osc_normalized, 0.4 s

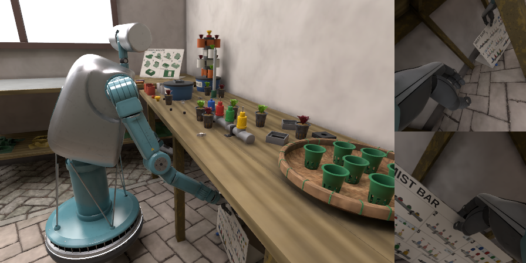R 641 -299 288, 29 -6 -96, 93 -20 30, 0, tips 13 40 123, 22 51 125, 5 52 125. L 477 194 355, 14 -9 -99, -86 49 -17, 33, tips 15 -23 124, 24 -71 126, 6 -71 126. Base. Camera 101 -1128 1078, 36 87 -34, 92 -38 1

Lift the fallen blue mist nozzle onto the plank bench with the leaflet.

[-0.052, 0.006, -0.004, 0.003, 0.008, 0.147, 1.00, 0.000, 0.000, 0.000, 0.000, 0.000, 0.000, 0.000, 0.000, 0.000, 0.000, 0.000, 0.000, 0.000, 0.000, 0.000, 0.29, 0.000, 0.000, 0.000, 0.000, 0.000, 0.000, 0.000, 0.000, 0.000, 0.000, 0.000, 0.000]
